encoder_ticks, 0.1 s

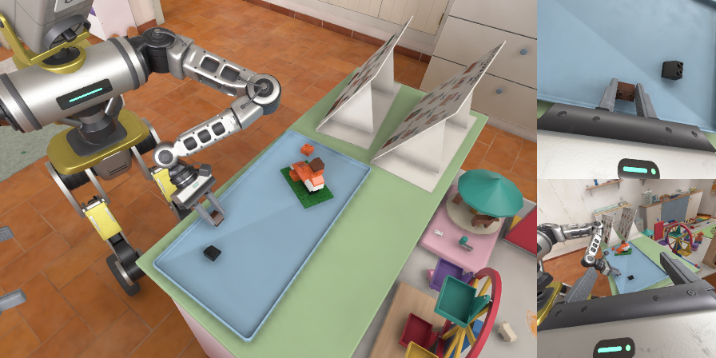R joints 44 48 -5 89 -53 89 -51, 456 -239 343, 10 98 -17, 99 -10 3, 110. L joints 78 31 -113 131 -152 97 123, 380 121 28, 62 16 -76, 26 -97 1, 30. Torso joints 318. Base. Camera 856 -93 774, -49 42 -76, 65 76 0
2554,2595,1987,3062,1445,3056,1470,110,2931,2399,763,3534,317,3154,3445,30,318,0,0,2048

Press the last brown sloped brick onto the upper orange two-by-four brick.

2552,2595,1988,3063,1445,3056,1468,110,2965,2409,782,3559,360,3167,3441,21,319,0,0,2048
